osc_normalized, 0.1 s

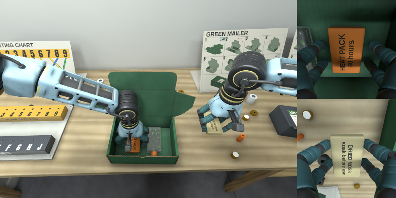R 390 -219 141, 0 0 -100, 2 100 0, 46, tips 19 -30 131, 19 32 131, -19 32 131, -19 -31 131. L 390 60 20, 0 0 -100, 2 100 0, 67, tips 19 42 131, 19 -41 131, -19 -41 131, -19 41 131. Base. Head 0 48. Camera 132 -1 560, 66 0 -75, 0 -100 0

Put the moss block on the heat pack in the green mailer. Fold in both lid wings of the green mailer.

[0.000, 0.000, 0.000, 0.000, 0.000, 0.000, 0.43, 0.000, 0.000, 0.000, 0.000, 0.000, 0.000, 0.000, 0.000, 0.000, 0.000, 0.000, 0.000, 0.000, 0.000, 0.000, 0.000, 0.000, 0.000, -0.27, 0.000, 0.000, 0.000, 0.000, 0.000, 0.000, 0.000, 0.000, 0.000, 0.000, 0.000, 0.000, 0.000, 0.000, 0.000, 0.000, 0.000]
